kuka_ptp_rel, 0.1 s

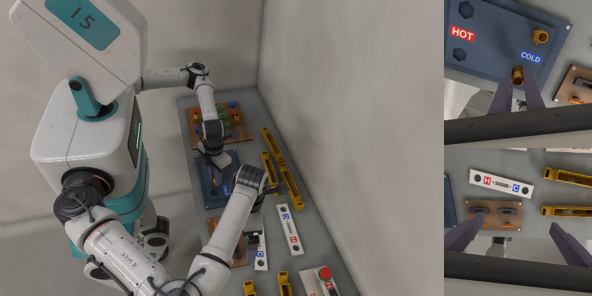R joints 91 51 -87 111 -88 94 -119, 427 -217 167, 0 0 -100, 0 -100 0, 128. L joints 72 28 -87 115 -107 92 -60, 360 70 60, 0 0 -100, 55 -83 0, 19. Torso joints 387. Base. Camera 325 -643 991, 6 68 -73, 99 -10 -2

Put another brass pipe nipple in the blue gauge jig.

L: PTP_REL {A1 -0.34, A2 -0.72, A3 -0.46, A4 -0.35, A5 -0.68, A6 -0.34, A7 0.16}
L: GRIP(0.3)
